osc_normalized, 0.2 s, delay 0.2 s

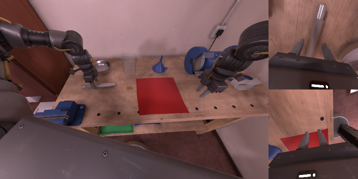R 492 -269 988, 0 0 -100, -96 -29 0, 30. L 459 386 915, 0 0 -100, 94 35 0, 62. Base. Camera 122 18 1394, 59 15 -80, 24 -97 0

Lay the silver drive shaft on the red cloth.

[0.000, 0.000, 0.000, 0.000, 0.000, 0.000, 0.46, 0.005, -0.005, -0.015, 0.000, 0.000, 0.000, -0.13, 0.000, 0.000, 0.000]
